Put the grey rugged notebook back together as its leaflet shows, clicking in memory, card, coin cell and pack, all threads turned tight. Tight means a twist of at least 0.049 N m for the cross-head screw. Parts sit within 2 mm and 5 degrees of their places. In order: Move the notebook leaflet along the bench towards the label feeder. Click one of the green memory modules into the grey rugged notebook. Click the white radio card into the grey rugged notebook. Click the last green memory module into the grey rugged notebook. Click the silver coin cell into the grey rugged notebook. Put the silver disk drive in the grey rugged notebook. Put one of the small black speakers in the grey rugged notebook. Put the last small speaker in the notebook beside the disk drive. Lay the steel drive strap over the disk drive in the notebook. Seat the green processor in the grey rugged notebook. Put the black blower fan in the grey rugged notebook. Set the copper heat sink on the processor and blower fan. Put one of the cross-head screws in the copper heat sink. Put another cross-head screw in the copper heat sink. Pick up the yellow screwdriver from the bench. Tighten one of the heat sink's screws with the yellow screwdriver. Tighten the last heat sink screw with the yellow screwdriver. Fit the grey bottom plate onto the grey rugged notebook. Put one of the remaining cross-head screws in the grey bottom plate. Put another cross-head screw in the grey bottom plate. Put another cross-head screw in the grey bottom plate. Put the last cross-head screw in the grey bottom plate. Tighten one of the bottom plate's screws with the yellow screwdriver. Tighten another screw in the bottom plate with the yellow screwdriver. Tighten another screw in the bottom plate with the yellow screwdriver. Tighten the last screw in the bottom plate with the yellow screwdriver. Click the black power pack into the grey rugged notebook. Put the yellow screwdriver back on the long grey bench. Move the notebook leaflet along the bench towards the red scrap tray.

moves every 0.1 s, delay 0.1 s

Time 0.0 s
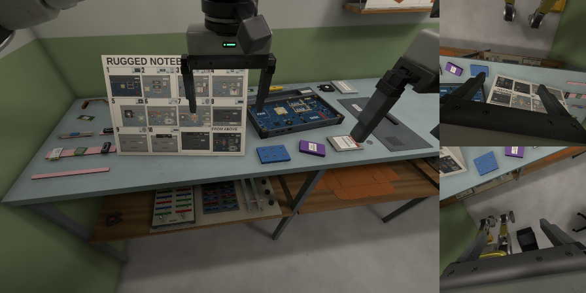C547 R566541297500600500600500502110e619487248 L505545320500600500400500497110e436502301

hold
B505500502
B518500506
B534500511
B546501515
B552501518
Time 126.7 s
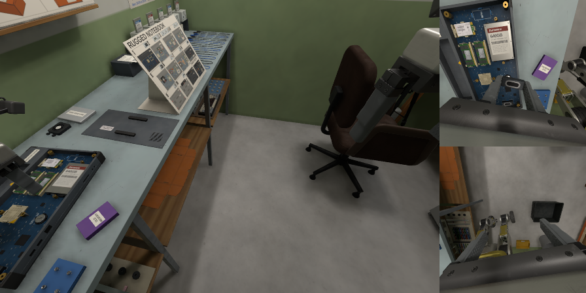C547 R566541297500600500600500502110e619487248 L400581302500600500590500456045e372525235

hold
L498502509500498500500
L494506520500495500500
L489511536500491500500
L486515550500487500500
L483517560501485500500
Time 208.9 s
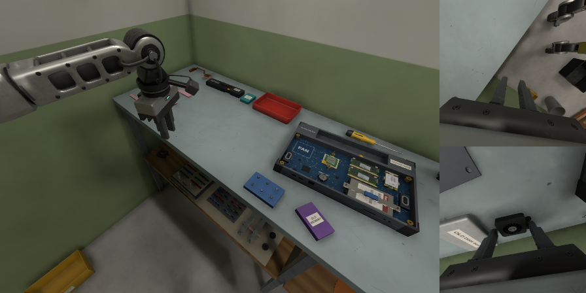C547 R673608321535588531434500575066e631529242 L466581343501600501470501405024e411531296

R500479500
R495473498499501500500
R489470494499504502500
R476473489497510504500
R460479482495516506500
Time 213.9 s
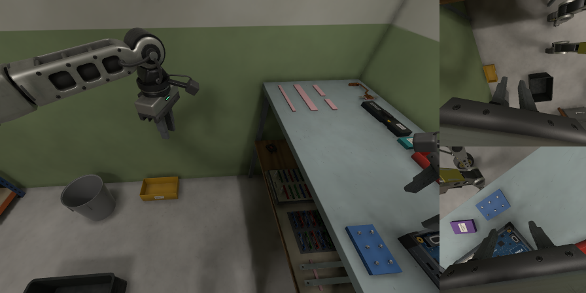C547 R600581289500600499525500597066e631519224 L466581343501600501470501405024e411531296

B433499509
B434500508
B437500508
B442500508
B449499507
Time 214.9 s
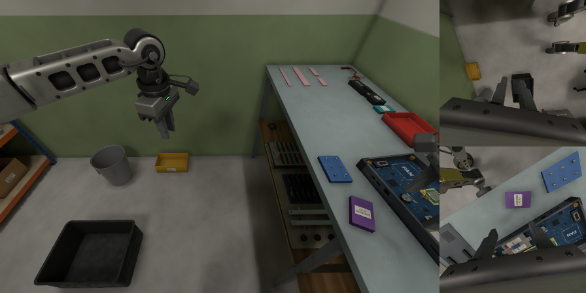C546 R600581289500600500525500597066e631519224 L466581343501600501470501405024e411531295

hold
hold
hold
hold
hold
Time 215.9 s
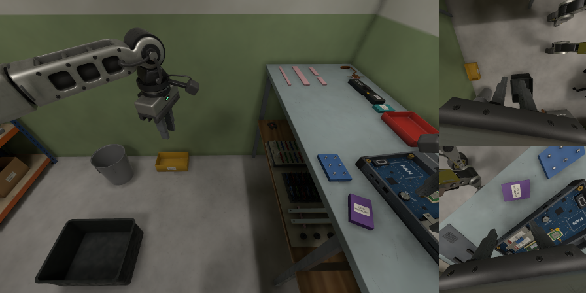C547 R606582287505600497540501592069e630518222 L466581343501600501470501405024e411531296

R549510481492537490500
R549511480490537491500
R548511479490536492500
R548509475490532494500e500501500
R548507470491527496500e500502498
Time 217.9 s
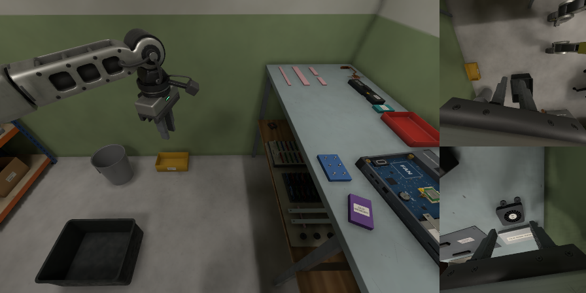C547 R686601232495588453599500490069e631522228 L466581343501600501470501405024e411531296

hold
hold
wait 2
R500502500
R500505501
R501508501
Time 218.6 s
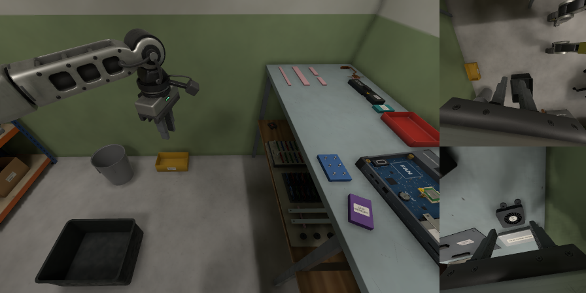C547 R686603233495588453599500490069e631522229 L466581343501600501470501405024e411531296

R501510501
R501510500
R501509500
R500506500
R499504501
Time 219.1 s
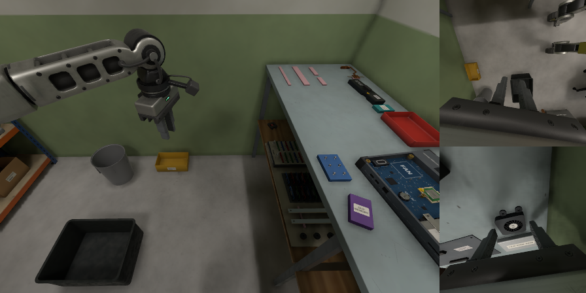C547 R687607233495588453599500490069e632525232 L466581343501600501470501405024e411531296

hold
hold
R501500500500500500460
R501500500500500500460
R500500500500500500460
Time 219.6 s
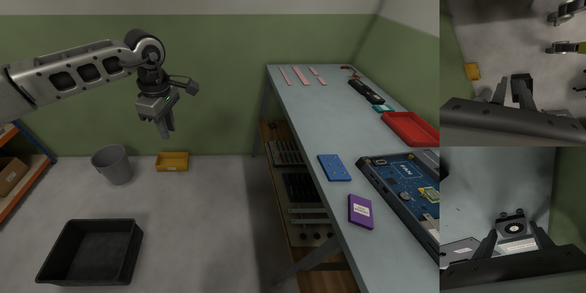C547 R687609233495588453599500490068e632526233 L466581343501600501470501405024e411531296

R500500500500500500490
R500500500500500500490
R500500500500500500490
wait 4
R500494500
R500487500
R500477500500499500500
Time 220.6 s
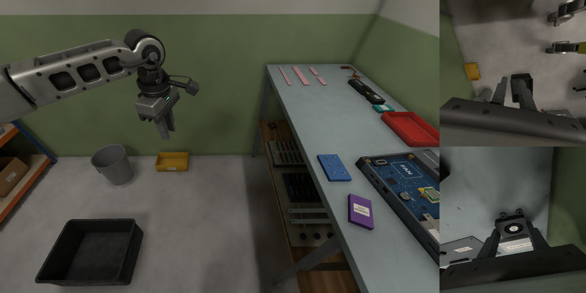C547 R687607233495588453599500490055e631525233 L466581343501600501470501405024e411531296

R498469502500498500500e499488480
R495469508500492500500e497487476
R492474517500483500500
R488483530499472500500
R483492540499463500500
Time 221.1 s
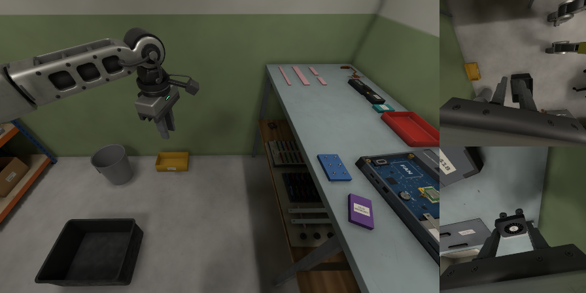C546 R684592239504588453600500509055e630518222 L466581343501600501470501405024e411531296

R480498547500458500500
R479499549500456501500
R478500551500455501500e500500499
R477501551500455500500e500502499
R476501551501456500500
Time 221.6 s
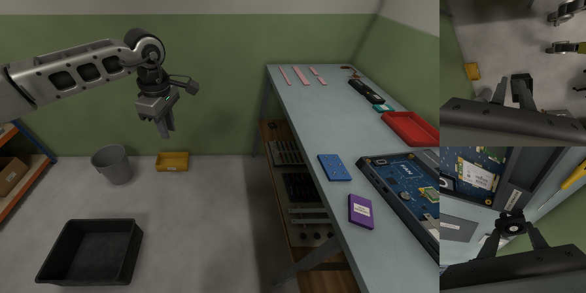C547 R674591264537588470563500578055e629514219 L466581343501600501470501405024e411531296

R476500551500456501500
R477500551500455501500
R478500549500455500500
R480500546501455500500
R481500544501455500500
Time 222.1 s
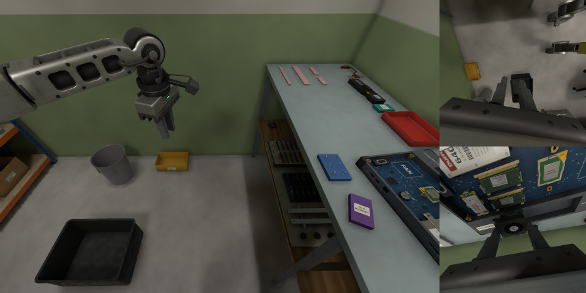C547 R661591291547588507484501599055e630515221 L466581343501600501470501405024e411531296

R481500543500455500500
R481500542500455500500
R480500541500455500500
R480500540500455500500
R479500539500456500500
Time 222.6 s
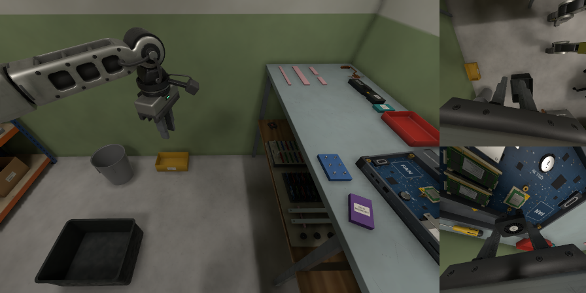C547 R651591314526588539416501554055e631516225 L466581343501600501470501405024e411531296

R480501536501457500500
R483504530501464500500
R487507523500473500500
R492511513500484499500
R497513505500492499500
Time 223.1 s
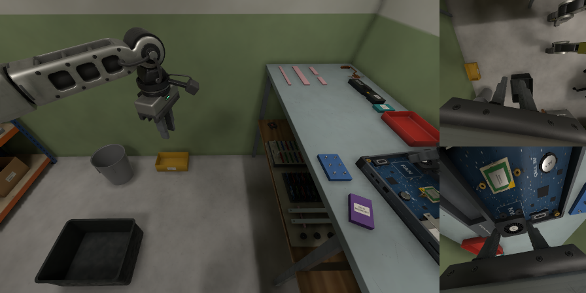C547 R642593330496588547400500493055e631524236 L466581343501600501470501405024e411531296

R500512500
R500508499
R500504500
R500501500
hold
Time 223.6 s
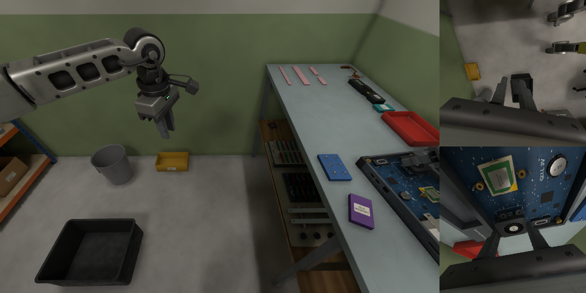C547 R641598331495588547401500489055e631526238 L466581343501600501470501405024e411531296

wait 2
R500502500
R499505501
R499509501500499500500
R499511501
R499511500
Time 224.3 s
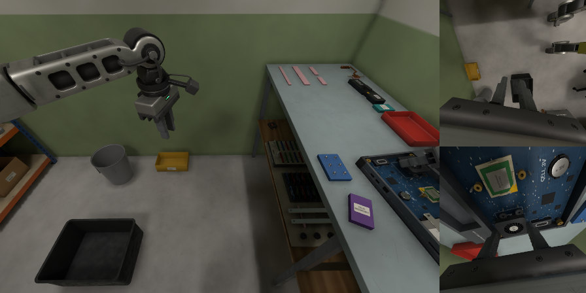C547 R641600331495588547401500489055e631526239 L466581343501600501470501405024e411531296

R500509500
R500506500
hold
R500501500
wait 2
R500501500500500500510
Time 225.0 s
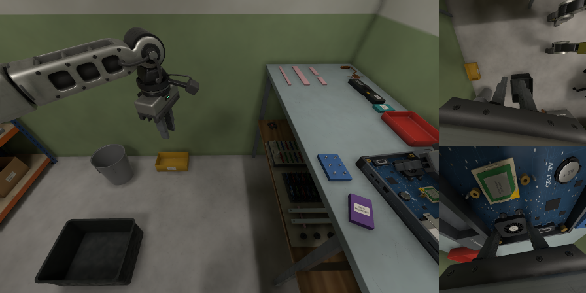C547 R641604331495588547401500488055e631528240 L466581343501600501470501405024e411531296

R500501500500500500509
hold
hold
R500497500 L496500498
R500492500 L488500494500499500500
R499484499 L475500488500497500500
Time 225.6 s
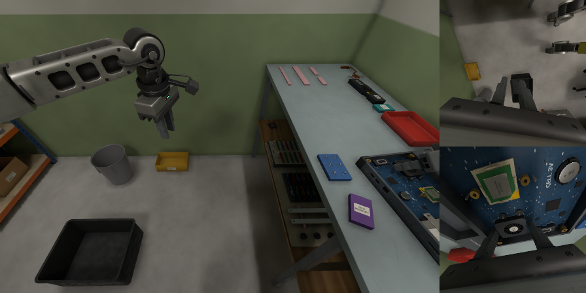C547 R641604331495588547401500488064e631528240 L466581343501600501470501405024e411531296

R497476496498501500500 L460500481500495500500
R493472490494504500500 L448500475500494500500
R488472482489507499500 L441500472500493500500
R482476473484510499500 L440500472500493500500
R478479466480514500500 L444500473499493500500
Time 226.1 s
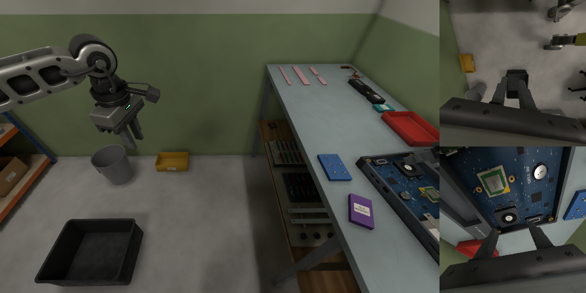C547 R638592327498592539400500494064e631524236 L443581332501600502479502402024e392531281

R477482464479515501500 L455500478499495500500
R477484466480513502500 L469500485499497500500
R481488473483511502500 L483500492500498500500
R486492482488507502500 L493500497
R492496490493504502500
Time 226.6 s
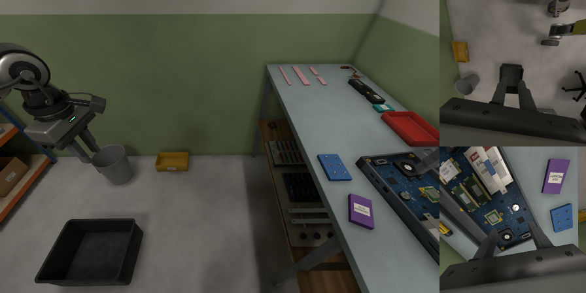C546 R627582310502600506402501518064e632522235 L422581322501600501487501401024e379530263

R497499496
R499500499
hold
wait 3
R500501501
hold
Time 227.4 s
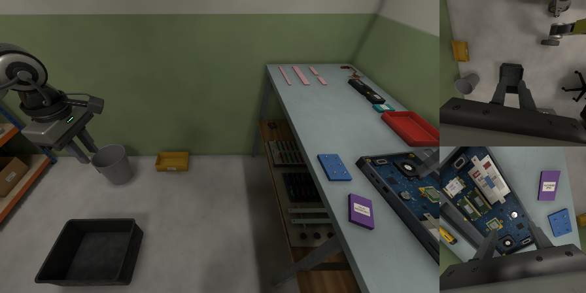C547 R625581307500600500402500521064e631523235 L422581322501600501488501401024e379530263

hold
hold
B503500500
B511500499
B523500498
L500501502 B534500497
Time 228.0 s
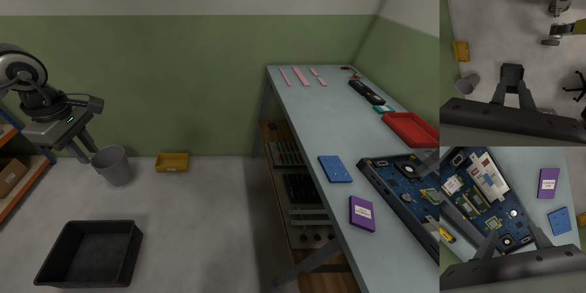C546 R625581308500600500402500521064e631523236 L422581322501600502488502401024e379530264

B544500497
B553500496
B560500495
B564500495
B565499495
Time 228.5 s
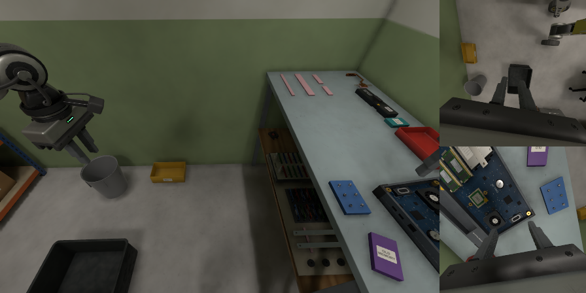C547 R625581307500600500402500521064e632523232 L422581322501600501488501401024e379530259

B565499495
B563500495
B559500496
B552500496
B543500497
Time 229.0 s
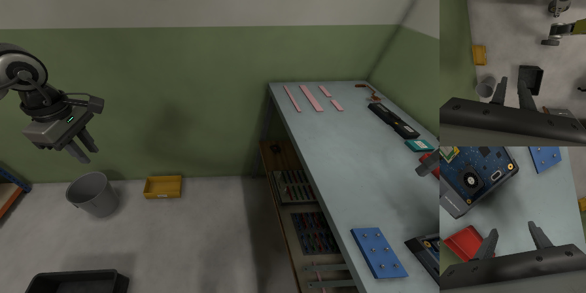C547 R625581307500600500402500521064e632523233 L422581322501600501488501401024e379530260

B533500497
B523500498
B511500499
B505500500
L500499498500500500500 B509500500
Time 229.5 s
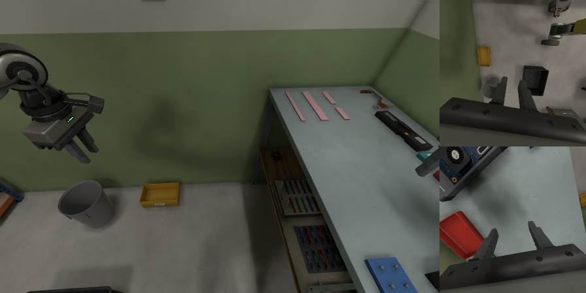C547 R625581307500600500402500521064e631523235 L422581322501600501488501401024e379530263

L500500500 B519500500
B530500500
B539500500
B547500500
B553500500
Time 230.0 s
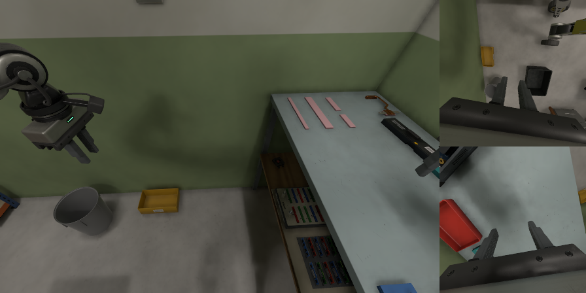C546 R625581307500600500402500521064e632523233 L422581322501600501488501401024e379530261

B559500500
B563500501
B567500501
B569500500
B570500500
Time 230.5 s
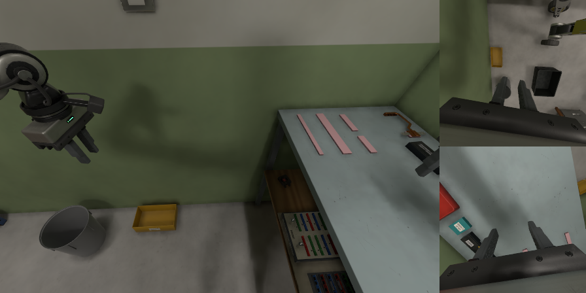C546 R625581307500600500402500521064e631523236 L422581322501600501488501401024e379530263

B569500500
B567500500
B564500500
B559500500
B554500500
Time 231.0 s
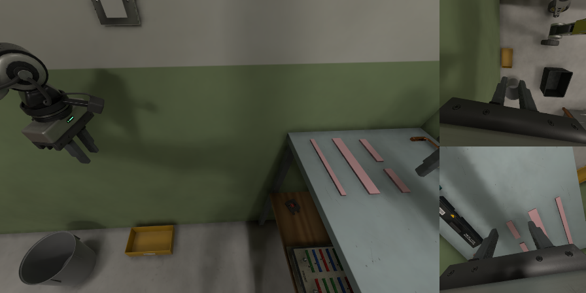C547 R625581307500600500402500521064e632523232 L422581322501600501488501401024e379530260

B547500501
B540500501
B532500500
B523500500
B513500500
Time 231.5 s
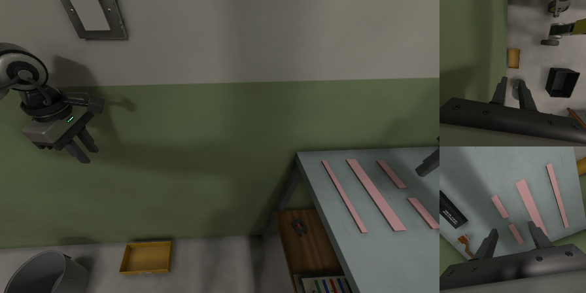C547 R625581307500600500402500521064e631523234 L422581322501600501488501401024e379530262

hold
hold
hold
hold
hold
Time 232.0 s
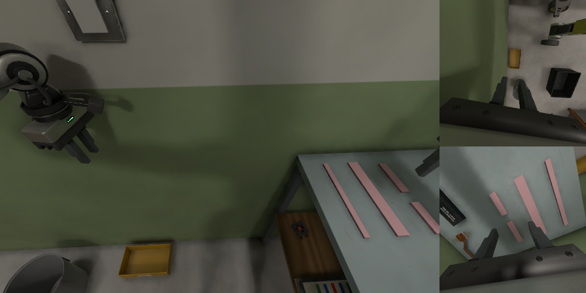C546 R625581307500600500402500521064e631523236 L422581322501600501488501401024e379530263

R507502501501503500460
R517504503502507499460
R532507507504512499473
R544509510506517498500
R555511511507521497500
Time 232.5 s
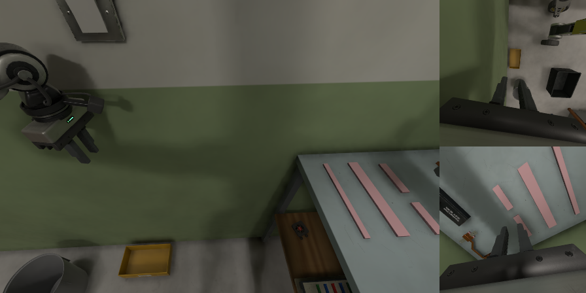C547 R632583309501600503405500531020e632523235 L422581322501600501488501401024e379530263

R561513512507523496500
R563514513507524495500
R562514513507524494500
R557514511507522494500
R549515509505518494500
